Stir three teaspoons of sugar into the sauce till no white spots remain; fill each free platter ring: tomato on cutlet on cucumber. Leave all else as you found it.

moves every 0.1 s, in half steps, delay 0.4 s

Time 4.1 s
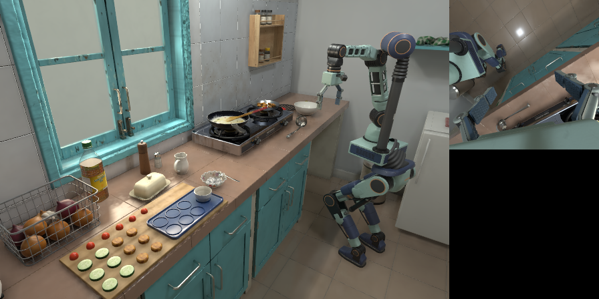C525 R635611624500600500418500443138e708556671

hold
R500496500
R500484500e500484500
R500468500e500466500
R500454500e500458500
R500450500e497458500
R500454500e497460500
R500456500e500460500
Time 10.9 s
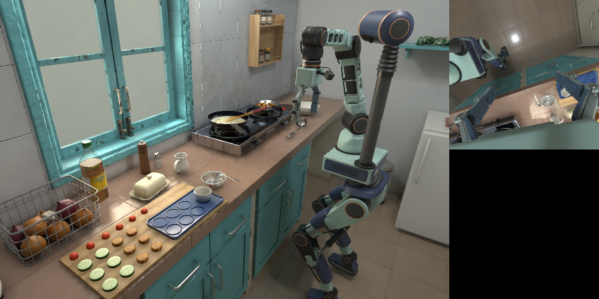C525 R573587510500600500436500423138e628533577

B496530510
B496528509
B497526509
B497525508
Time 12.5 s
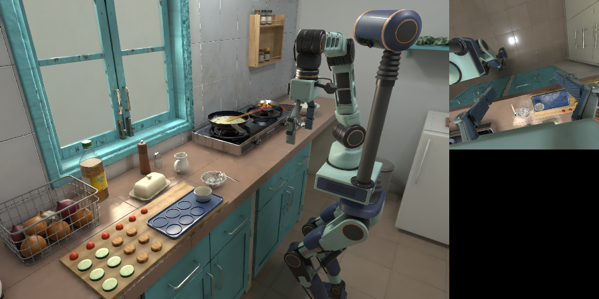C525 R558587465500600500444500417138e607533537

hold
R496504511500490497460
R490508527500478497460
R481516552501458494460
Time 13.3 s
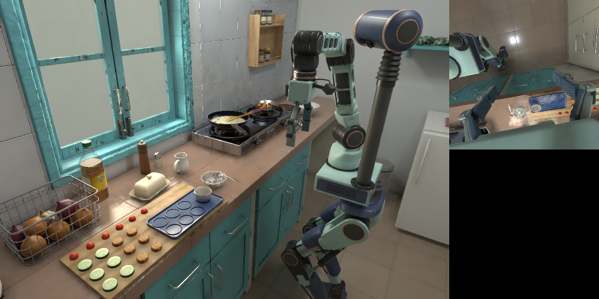C525 R557588465501600500451501413125e606533536

R461538606504410489461
R461542606507408490500
R460544604507410490500
R460546604508408491500e496502528
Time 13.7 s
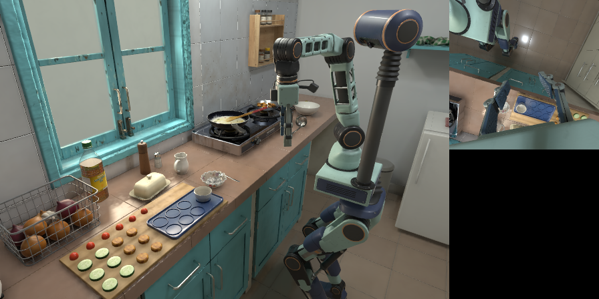C525 R550594484508600504504504400069e606532542

R461546606511408494500e506500528
R460552607515408496500e517496520
R460554604515410496500e527492513
R459556605514408499500e534490509
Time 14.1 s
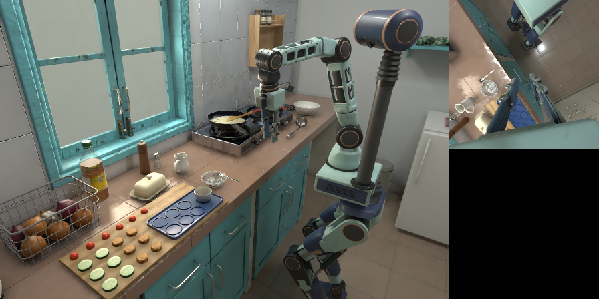C525 R540604507510598515567504426030e605533547

R457556604513408500500
R459560603514408502500
R460560600515412504500
R464556592514418505500
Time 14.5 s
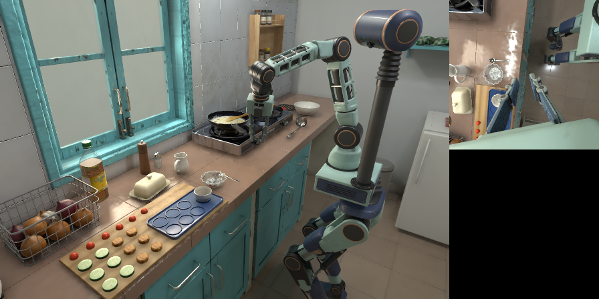C525 R531615530500596528599505485030e608532553

R467548579511428504500
R476534558508448504500
R485520534505468504500
R492508513
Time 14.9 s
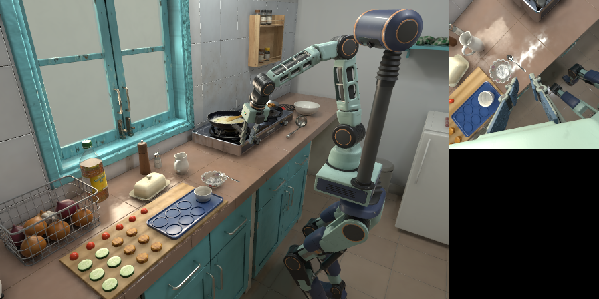C525 R522628553479593530586503551030e615530554

R497500502501496502500
hold
hold
hold
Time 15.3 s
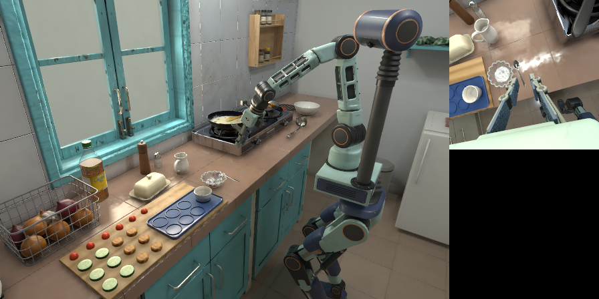C525 R517636566466591525559500581030e617530557

R494512499
R489528498500498500500
R479552498500492500500
R470568497500490500500
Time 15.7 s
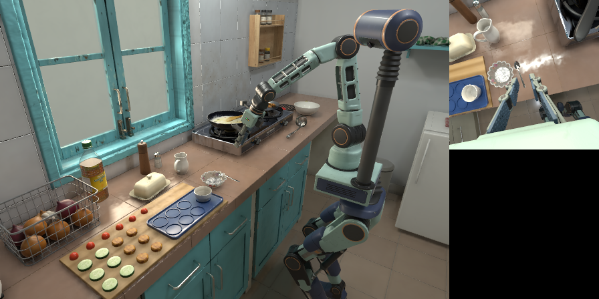C525 R517636566465591524557500582030e617530557

R466578495500490500500
R468574494500490500500
R478558497
R486534498498496501500
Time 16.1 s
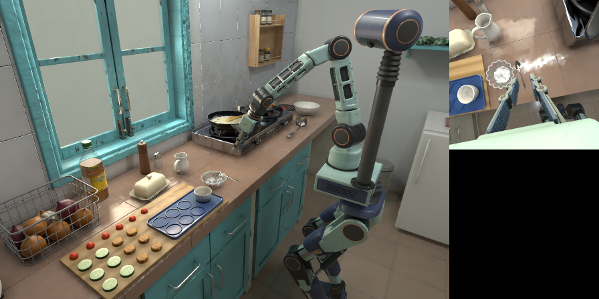C525 R513645566465591523554500584030e612532562

R494514499
hold
hold
hold
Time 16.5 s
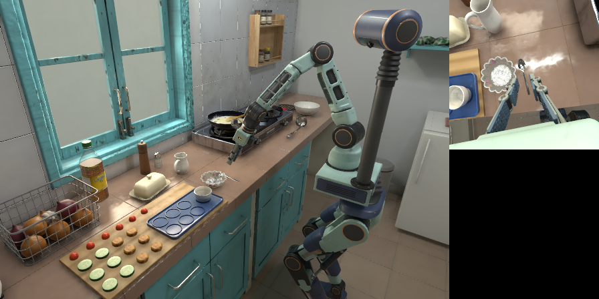C525 R507659565464591521550500587030e598539570

hold
R500516500500500500490
R500534500
R500554497
R500562497
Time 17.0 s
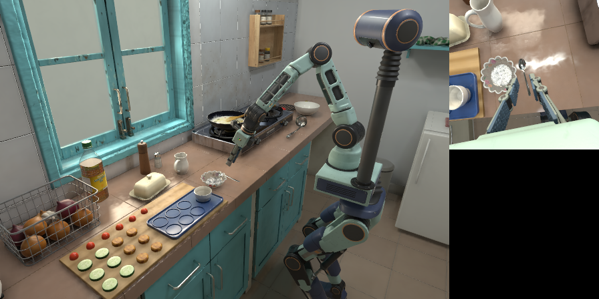C525 R507660565463591520549500587030e597540571

R500550497500502500500
R502534499
R503524500
R500522500
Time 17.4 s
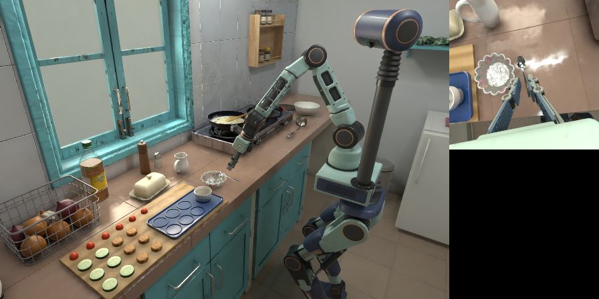C525 R507669565463591520549500587020e592542572

R500522500e485514506
R500522500e485514506
R501520502e486512505
R500516500
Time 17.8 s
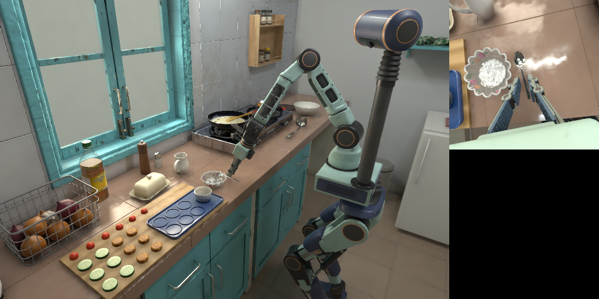C525 R507676565464591521550500587020e586546572

hold
R500508500500500500500
R500508500500500500490
R500508500500500500490
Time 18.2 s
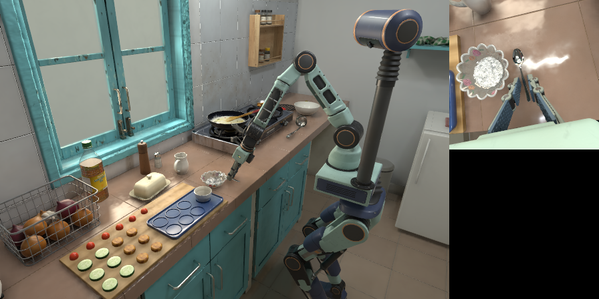C525 R507681565463591521550500587020e583548573

R500508500499500498491
R500506500499500498490
hold
hold
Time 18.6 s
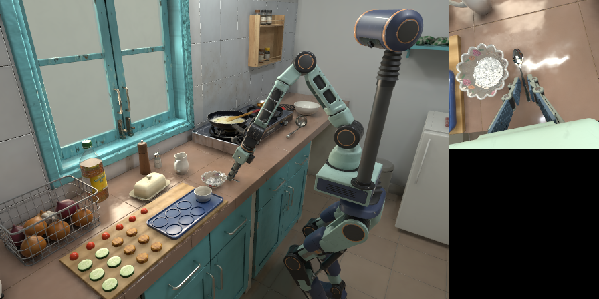C525 R507681565463590521550500587015e582549573

hold
hold
hold
hold
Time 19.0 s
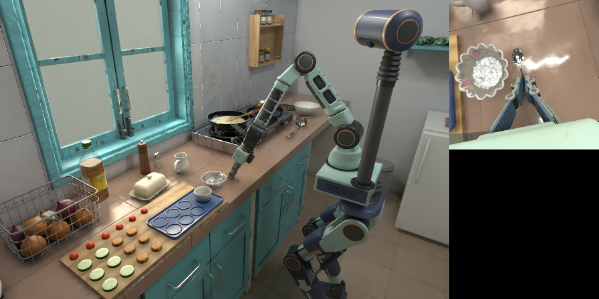C525 R507681565463591521550500587006e582549573

R500490500
R499472498
R498446497497502500500
R494430489491504502500
R485438469471514501500
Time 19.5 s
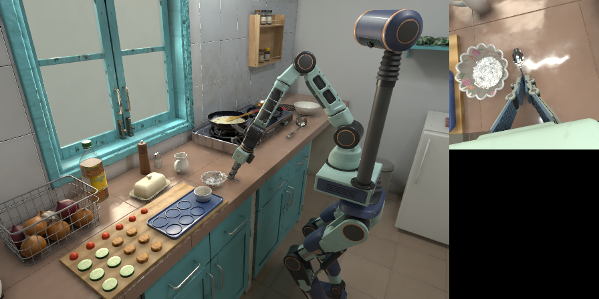C525 R507681565463591521549500587006e582549573

R473458450453524500500
R467472442441526501500
R465478443438528504500
R466480448438528504500
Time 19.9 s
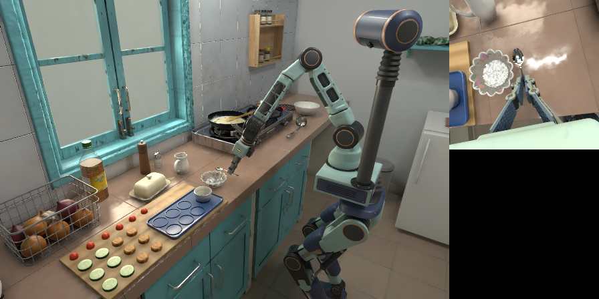C525 R506671564463591518551503586006e589544572

R467482449440528503500
R468484457442528503500
R473486463448524504500
R479490475461518501500
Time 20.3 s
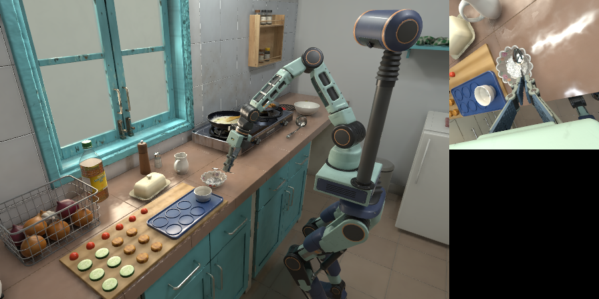C525 R500663552464592489566534567006e593548585

R489494486476510501500
R496498491488506501500
hold
hold
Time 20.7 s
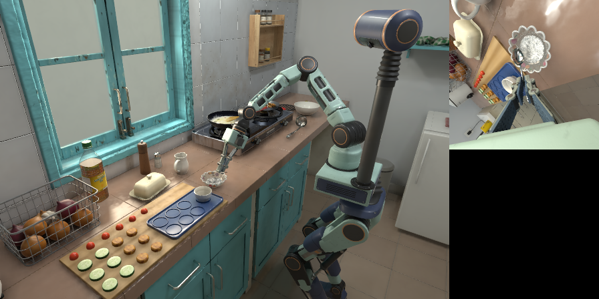C525 R494659543457581460575557533006e594560603

hold
hold
R500516500
R500532500
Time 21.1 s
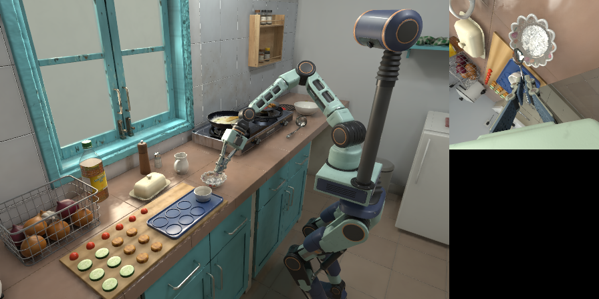C525 R492658541454576453577560523006e595565607

R500542500
R500542503
R503534508
R507522512
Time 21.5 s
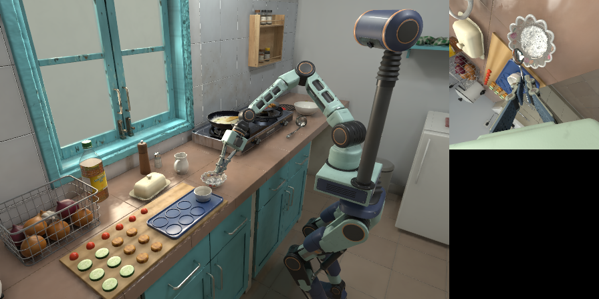C525 R492661541455576453577560523006e594565607

R510512517499500498500
R511506522498500497500
R512502523
R514500522
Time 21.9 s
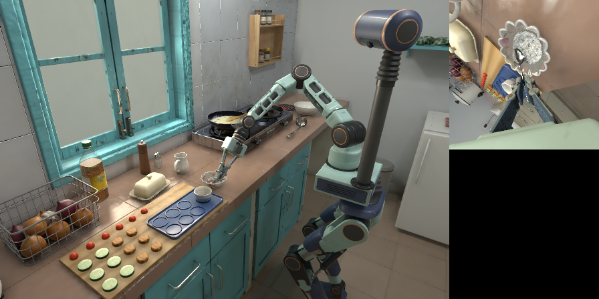C525 R493669542454576453576560523006e591569609

R514500519504500502500
R515502516508498504500
R511500512516494501500
R506500508521488495500
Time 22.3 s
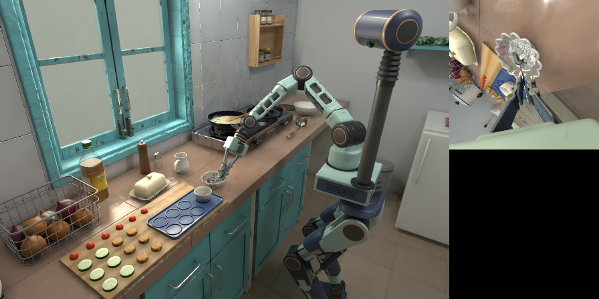C525 R495670546455576452577560522006e594571612

R502500503526484488500
R502500503529484486500
R501500502531484485500
R502500499531486485500
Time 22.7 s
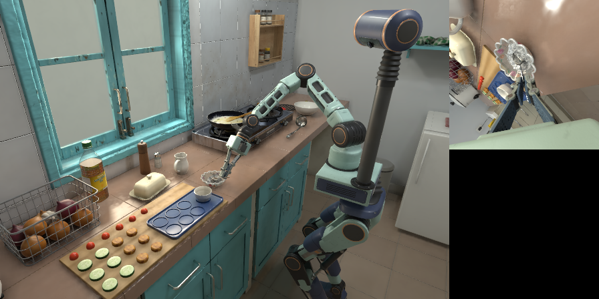C525 R498670550456579457576558530006e597568611

R502500499531486485500
R502502499532486486500
R502504499530486487500
R502502499533488488500
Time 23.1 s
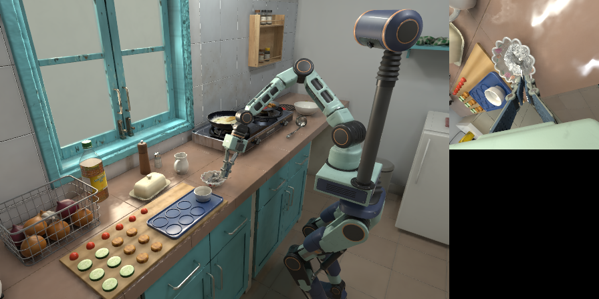C525 R498670550469591471576542550006e590561600

R502502499533488488500
R502502499532488486500
R500500500530488483500
R500496500526490481500
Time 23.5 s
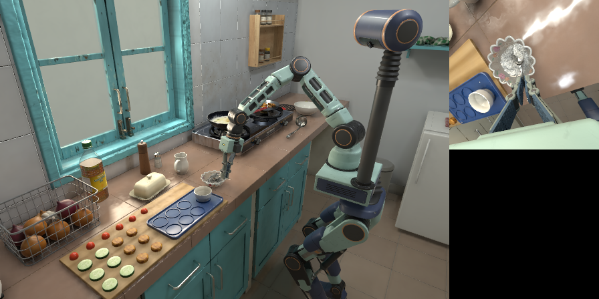C525 R499671550481598491573520565006e582557587

R500494497524494489500
R504498495524496505500
R507500492522498519500e511474462
R507502490519500528500e521468462
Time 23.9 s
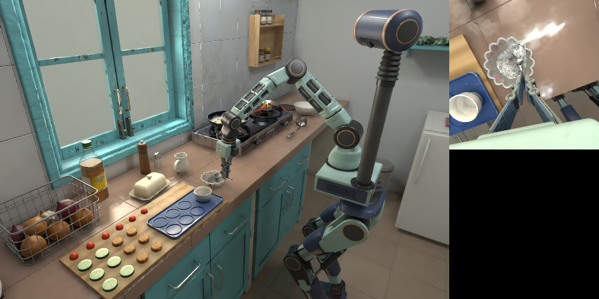C525 R499671549493599513568496573006e574557575

R504504492513502528500e519472466
R502502493510500520500e513480470
R500500497504500509500
hold
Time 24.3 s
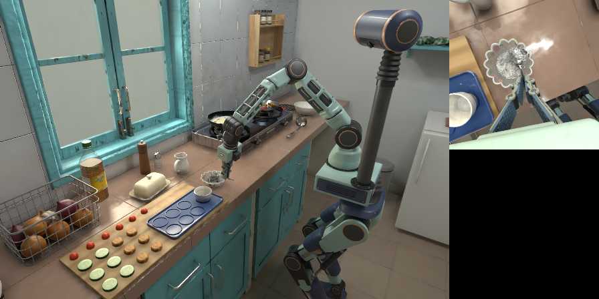C525 R500670548486595529567487573006e571556566

R500500500
hold
hold
R502492506500502500500
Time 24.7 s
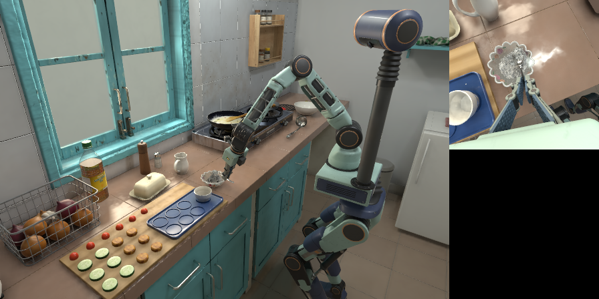C525 R500671547475590535569492572006e574551560

R501482514501504502500
R501464524501506502500
R502450533500508500500
R503432548500512500500
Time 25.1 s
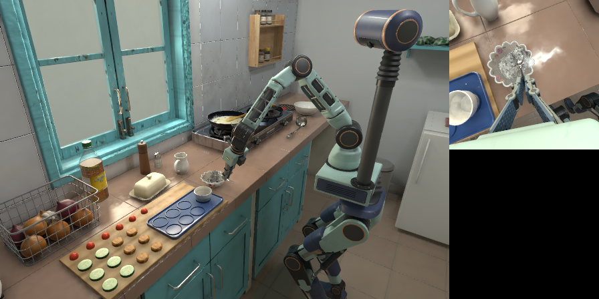C525 R500671547475590534569492572006e574551560

R505420556502516499500
R504416559502516499500
R502416563502516499500
R502422573501516502500
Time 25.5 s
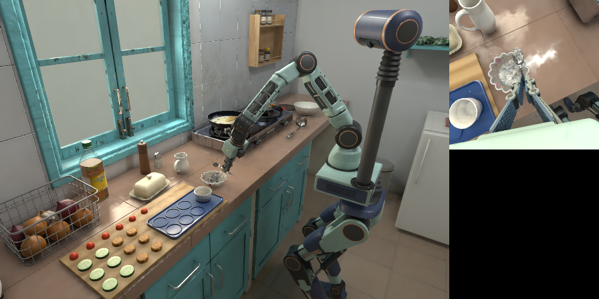C525 R501662553476590536572492568006e579548562

R504430579501518502500
R506442585503520500500
R504452592503520500500
R504466599503520500500
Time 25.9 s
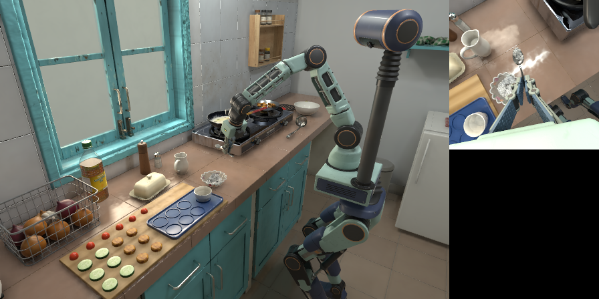C525 R501641569481590539581492558006e591541564

R506478602502522499500
R506490602503522500500
R506498605503520500500
R509502606503520500500
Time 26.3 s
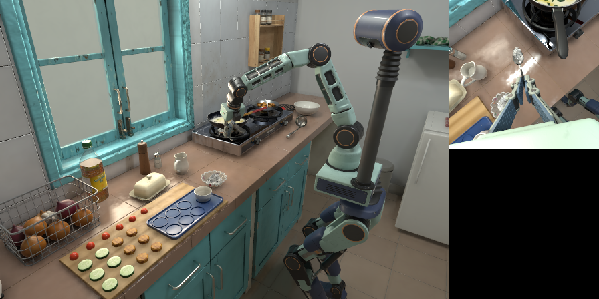C525 R502631586486590542588492547006e594540566

R507504607501520502500
R507504607501518502500e489526543
R507506604503516500500e488528544
R510508597503512500500
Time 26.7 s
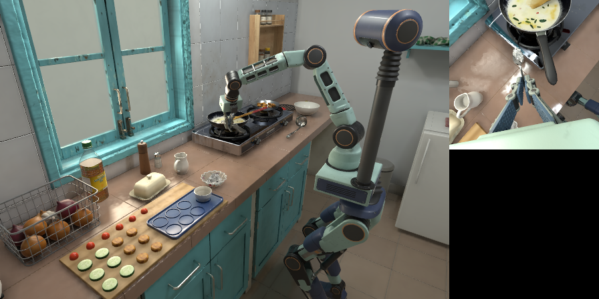C525 R503629609493589544594491532006e593542573

R511510589503508500500
R513510578
R511510569
R510508550501500502500
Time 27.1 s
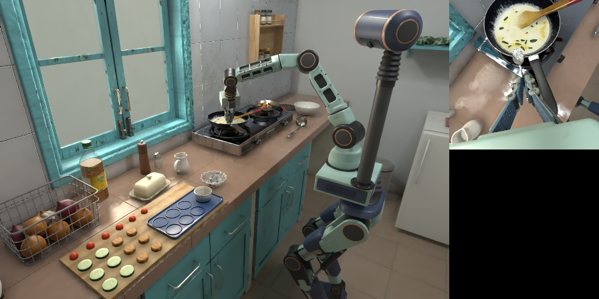C525 R505631633499589545598491519006e590548582

R506506528
R501502512
R500500503
hold
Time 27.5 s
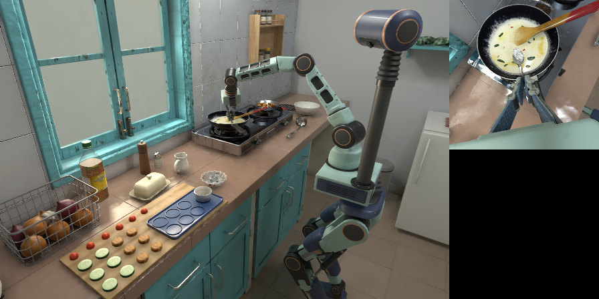C525 R507633649500589546598491516006e588553589

hold
hold
hold
hold
R498498501494502505500
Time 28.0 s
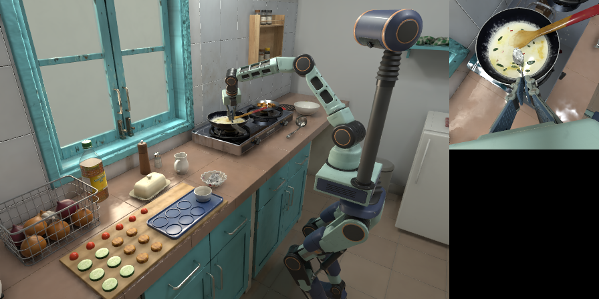C525 R508633652500589546598492516006e589553590

R497498502484502509500
R498496507472504516500
R497496510462506523500
R497496512457506527500
R496496515457506529500
R496496515459512533500
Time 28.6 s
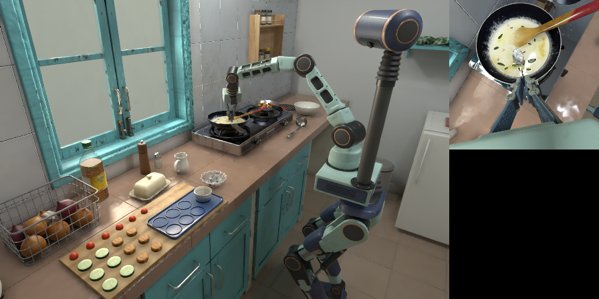C525 R507633652496592539599498516006e590554592

R499496516465516536500
R502494513469520538500
R503496510473524540500
R503496510476526538500
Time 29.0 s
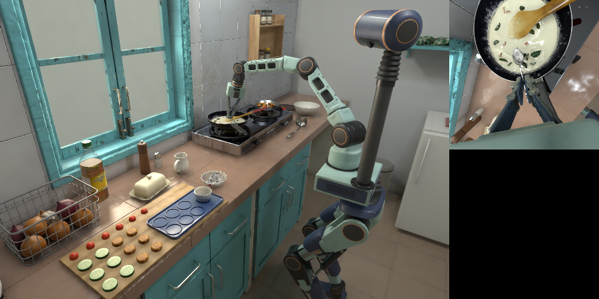C525 R506632655478597509597521507006e597559603

R504496509476528538500
R507498510474528539500e586514528
R510500513474526539500
R508500511476526538500
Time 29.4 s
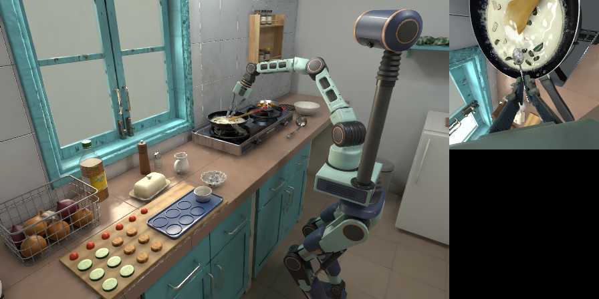C525 R507631658448585493585550481006e614561612

R509502508477524537500
R508500507483518528500
R506500505489512516500
R501500502493506508500
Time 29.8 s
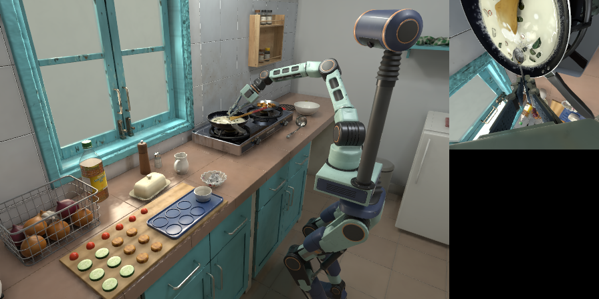C525 R508630660427568491564564457006e628563617

hold
R501502502
hold
hold
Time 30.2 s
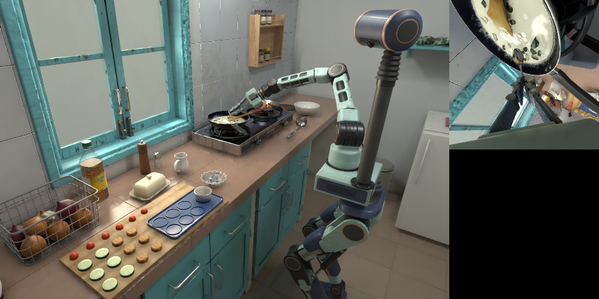C525 R510630661416553494546567443006e641570621

hold
R498486491502498499500
R496470481503496498500
R491452454504492495500
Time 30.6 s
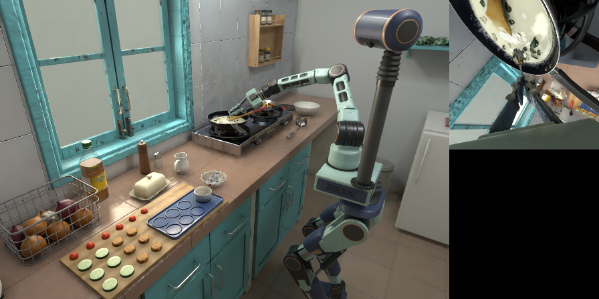C525 R510630661415553494546567442006e642571622

R487444425505488494500
R480460395507486492500
R478482379507488492500
R475498372504488492500
